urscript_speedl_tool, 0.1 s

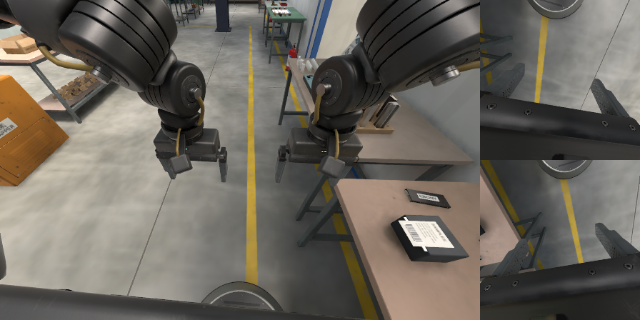R 146 310 227, 0 100 0, -100 0 7, 110. L -98 321 245, 0 100 0, -100 0 7, 110. Base. Head 4 48. Camera 609, 0 74 67, 100 0 0

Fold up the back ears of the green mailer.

speedl(in_tool([0.000, 0.000, 0.000, 0.00, 0.00, 0.00]), a=5) # right
rq_move(0) # right
speedl(in_tool([0.000, 0.000, 0.000, 0.00, 0.00, 0.00]), a=5) # left
rq_move(0) # left
set_base([-0.277, 0.000, 0.00])
set_head([0.00, 0.00])
